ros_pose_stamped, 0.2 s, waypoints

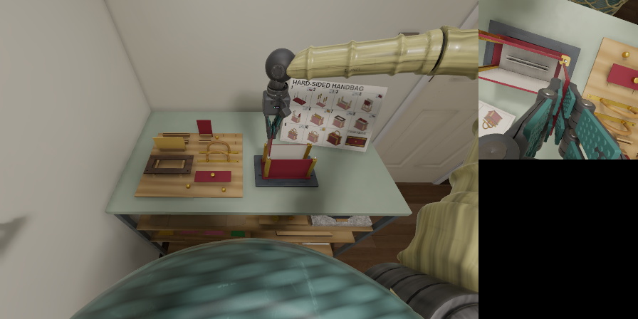R 626 -220 242, -7 1 -100, 17 98 -1, 4. Base. Head -10 51. Camera 126 -13 731, 62 -11 -78, -17 -99 0
pose: {position: {x: 0.6264, y: -0.2198, z: 0.2424}, orientation: {x: -0.088, y: -0.996, z: 0.000, w: 0.033}}
gripper: {position: 0.0044}
base: {forward: 0.0000, left: 0.0000, turn_left: 0.000}
head: {pan: -0.173, tilt: 0.889}

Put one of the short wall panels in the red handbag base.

pose: {position: {x: 0.6261, y: -0.2173, z: 0.2390}, orientation: {x: -0.088, y: -0.996, z: 0.000, w: 0.032}}
gripper: {position: 0.0000}
base: {forward: 0.0001, left: 0.0000, turn_left: 0.000}
